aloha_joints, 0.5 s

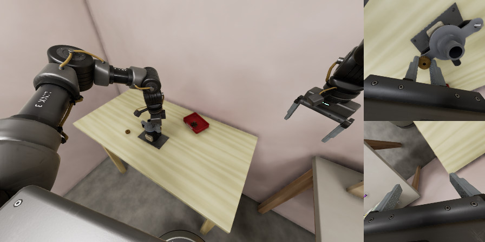R joints 131 26 -134 95 -63 34 -168, 558 -282 331, 0 0 -100, 64 77 0, 110. L joints 99 32 -120 89 -65 8 82, 565 294 124, 0 0 -100, 90 43 0, 25. Torso joints 796. Base. Camera 128 25 674, 68 21 -71, 30 -95 0
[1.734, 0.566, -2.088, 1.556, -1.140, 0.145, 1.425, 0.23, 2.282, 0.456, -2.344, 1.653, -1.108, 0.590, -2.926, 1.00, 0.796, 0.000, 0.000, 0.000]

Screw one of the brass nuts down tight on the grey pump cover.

[1.794, 0.530, -2.227, 1.575, -1.029, 0.193, 0.217, 0.14, 2.278, 0.458, -2.343, 1.656, -1.105, 0.585, -2.923, 1.00, 0.798, 0.000, 0.000, 0.000]
